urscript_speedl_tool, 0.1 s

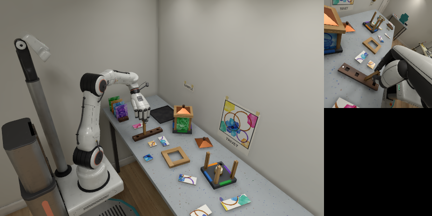R -110 762 1128, 1 100 -1, 52 -1 -86, 1, tips 22 48 176, 24 79 178, 9 61 102, -14 57 91, -30 56 81. Base. Camera 903, 1 51 86, 100 -2 0

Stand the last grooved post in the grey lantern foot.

speedl(in_tool([0.004, -0.003, -0.007, 0.00, 0.00, 0.00]), a=5)
rq_move(255)
set_thumb([0.000, 0.000, 0.000])
set_index([0.000, 0.000, 0.000])
set_middle([0.000, 0.002, -0.021])
set_ring([0.001, -0.001, -0.016])
set_little([0.002, 0.002, -0.010])
set_base([0.000, 0.000, 0.00])
